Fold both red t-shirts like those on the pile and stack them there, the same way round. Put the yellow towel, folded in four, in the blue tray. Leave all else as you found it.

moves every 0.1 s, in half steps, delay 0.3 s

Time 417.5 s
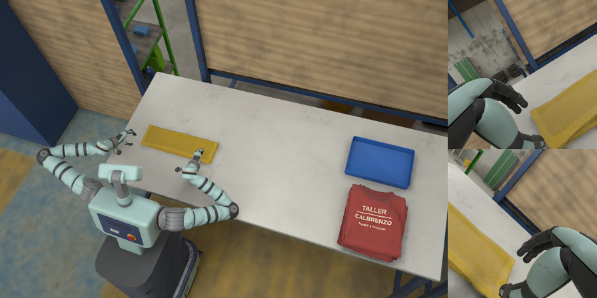C559 R419980522504592538532463587044t513511604i518568605m503568605e461987446 L322980557543588521468537413044t512489604i518433605m503432605e225935506

R508484502494502500500 L501498522505524512500
R508482502494502498500i500501500 L501496522505526512500m500499500
R508482502 L501496520505526512500
R508484502496500498500t500499500 L501498520505524512500t500501500i500499500
R508484502494500498500 L503498520505524514500
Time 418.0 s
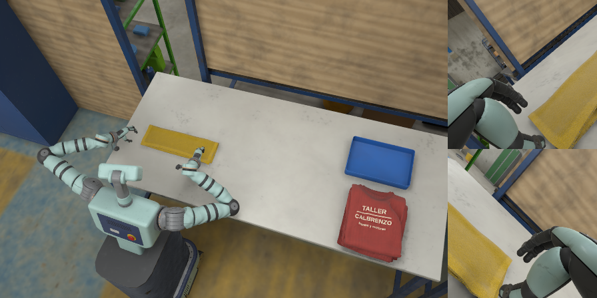C559 R421977523506594533532467589045t513510604i518568605m503569605e462982450 L322980563537591516445535425045t513489604i518432605m503432605e226935508

R508484502494502500500i500501500m500501500 L503498518505526514500
R508484502494502500500 L503500516505526514500
R508484500t500499500 L503500514505524514500t500501500i500499500m500499500
R508482500496500498500 L507498512505526512500
R508484502494502498500i500501500m500501500 L507498512505526512500
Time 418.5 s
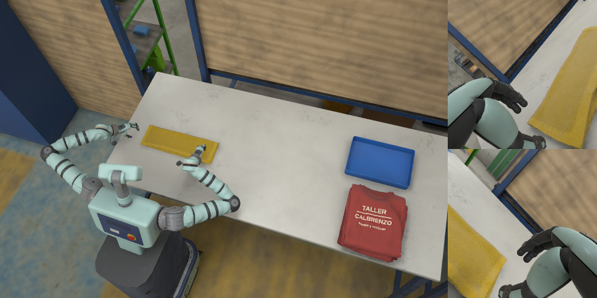C559 R423973524507596528533471590047t513510604i518569605m503569605e463976452 L322981569529595512424530442046t513490604i518431605m503431605e229937513

R508484502 L507500510503526510500
R508484502496500500500t500499500 L509500511502526508500
R508484502496500500500 L507502510502528504500
R508484500498500502500 L508502508502528502500
R508484500498500502500 L508504508502528502500
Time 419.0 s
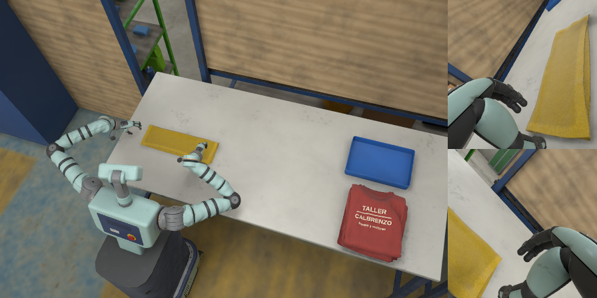C559 R425970525508597524533474591048t513509604i518570605m503570605e464972453 L324982573522597509411524462048t513491604i518430605m503430605e233940518

R508484502t500499500i500501500m500501500 L510504509500528502500t500501500e530516528
R508484502498500500500 L508506508500528504500e532518528
R508484500496500502500 L507508510502528504500e534524528
R508484500 L508510508500528502500
R508484502498500502500t500499500i500501500m500501500e497500510 L508508508500528502500i500499500m500499500
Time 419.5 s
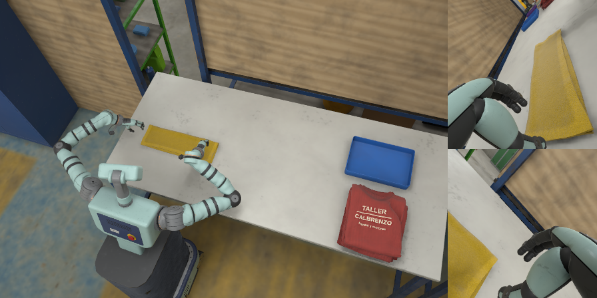C559 R427966527508597522533477592049t513508604i518570605m503570605e465969454 L326983576521598503403521488048t513491604i518430605m503430605e239946524

R508484502 L508510508500528504500
R508486502496500500500 L508512508500528504500
R508484500496500500500 L508510506502528502500
R508484500498500502500 L506510504502526502500
R506486500 L504508504500520504500
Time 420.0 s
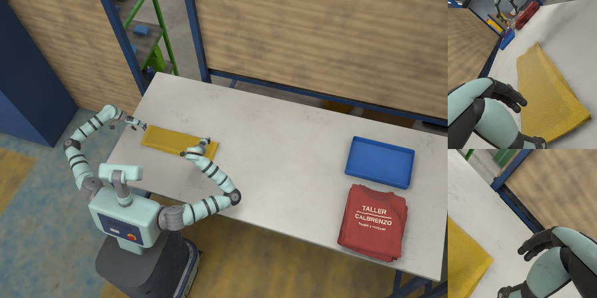C559 R430963528506598519533480592051t513507604i518571605m503572605e465966456 L328987579519598497403519515049t513491604i518430605m503430605e248951531

R502490498498500500500 L504506502500514502500e533516514
R502494498
L498498498500502500500
hold
hold
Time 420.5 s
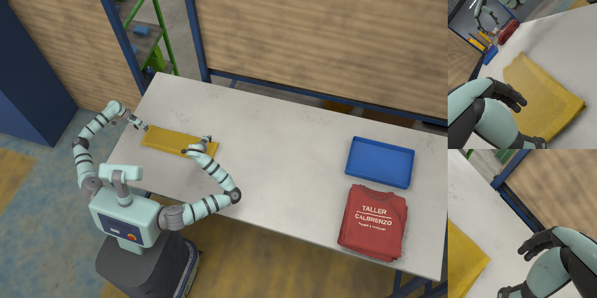C559 R432960528506599516533483593052t513507604i518571605m503572605e465963456 L329990580517598494407518534049t513491604i518430605m503430605e258955535

L502524496
L504552496
L504560496
L504556494
L502532494
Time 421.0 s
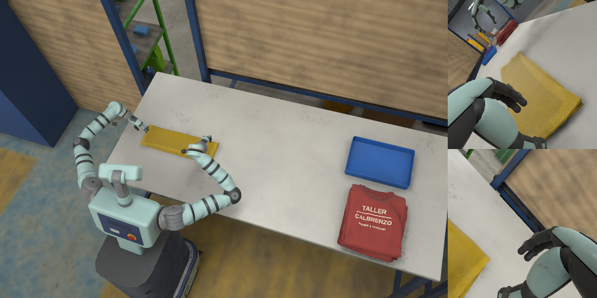C559 R432960528506599516533483593052t513507604i518571605m503572605e465963456 L330996580516598494408518534049t513491604i518430605m503430605e258959535

L500506496
hold
hold
L502500498t500499500i500502500m500502500
Lt501495500i500503500m500501500
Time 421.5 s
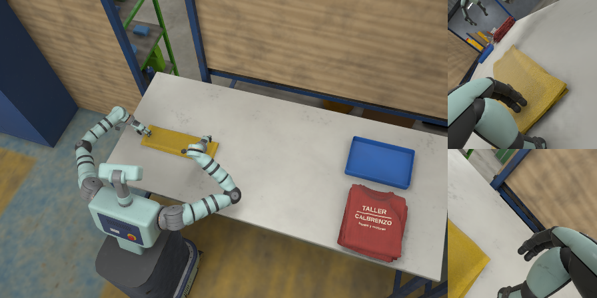C559 R432960528506599516533483593052t513507604i518571605m503572605e465963456 L330999580516598494408517534049t512492604i518430605m503430605e259963535

L504500496t500489500i500507500m500503500
L506500496500500500500t501487500i500507500m500503500
L504500496t501484498i500510499m500506499
L504498496m500505499
L504498494t500489497i500509498m500507499
L504498494t500491498i500508499m500507500
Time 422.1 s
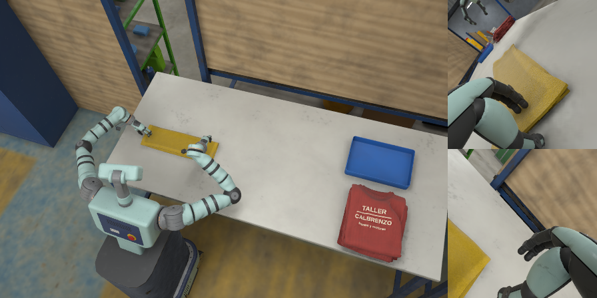C559 R432960528506599516533483593052t513507604i518571605m503572605e465963456 L331999579516599494407517534036t513483604i518436605m503433605e259963535

Lt500492499i500507499
L502498496t500494499i500506499m500505499
L504498496t500494499i500506499m500505499
L504498496m500505499
L504498496t500495499i500504499m500505500
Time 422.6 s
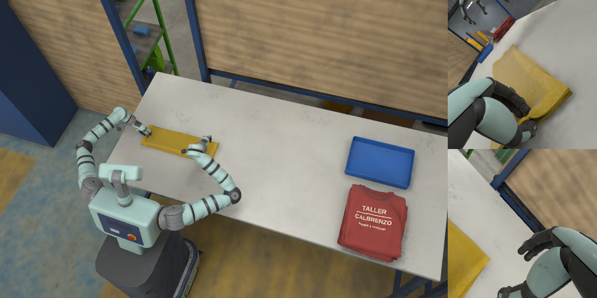C559 R432960528506599516533483593052t513507604i518571605m503572605e465963456 L332999579516599494407517534012t514468601i518447604m503441604e260963535

L504498496t501495499i499504499
L504500496t501494498i499505499m500504500
L504500496t501494498
Lt501493498i500506499
L504500496m501503500
